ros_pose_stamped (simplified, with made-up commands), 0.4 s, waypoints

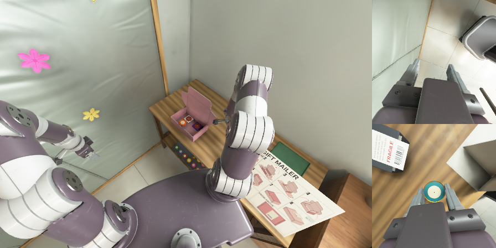R 312 -434 894, -11 -23 -97, -94 33 3, 52. L 430 331 972, 13 5 -99, -86 -50 -13, 70. Base. Head -20 56. Camera 9 -25 1638, 52 -19 -83, -34 -94 0
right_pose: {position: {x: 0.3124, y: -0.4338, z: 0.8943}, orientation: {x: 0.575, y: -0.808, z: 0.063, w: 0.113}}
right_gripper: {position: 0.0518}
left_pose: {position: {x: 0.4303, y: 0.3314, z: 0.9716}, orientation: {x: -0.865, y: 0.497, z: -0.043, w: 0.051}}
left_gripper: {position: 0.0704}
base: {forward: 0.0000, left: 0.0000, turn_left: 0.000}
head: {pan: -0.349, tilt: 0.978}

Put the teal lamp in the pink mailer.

right_pose: {position: {x: 0.3620, y: -0.3017, z: 0.8864}, orientation: {x: 0.716, y: -0.687, z: 0.086, w: 0.088}}
right_gripper: {position: 0.0419}
left_pose: {position: {x: 0.4301, y: 0.3320, z: 0.9715}, orientation: {x: -0.865, y: 0.497, z: -0.043, w: 0.051}}
head: {pan: -0.347, tilt: 0.978}
